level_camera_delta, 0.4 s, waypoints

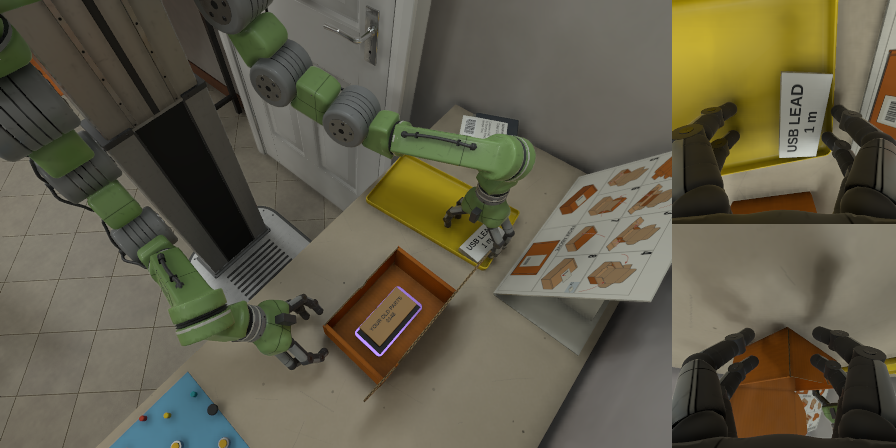R -75 729 168, 58 81 8, -14 0 99, 64, tips 19 -40 147, 18 40 146, -18 40 147, -18 -40 146. L 295 755 398, 7 99 -7, 68 -10 -73, 105, tips 18 60 146, 18 -61 146, -18 -62 145, -18 56 147. Base. Camera 1578, -4 87 50, 100 4 0

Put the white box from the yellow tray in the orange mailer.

R501500500500500500501t500499500i500500500m500500500r500500500 L497505503499500500482t500497500i500516501m500519501r500487500 B500500500
